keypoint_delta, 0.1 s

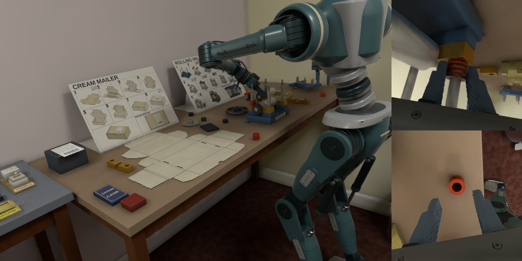R 654 394 1648, 1 100 0, 79 -1 -61, 43. L 295 377 1451, 69 72 9, -13 0 99, 26. Base. Camera 471, -4 34 94, 99 10 0

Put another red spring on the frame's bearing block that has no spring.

R500500500 L501500500496502514500502486 B500500500
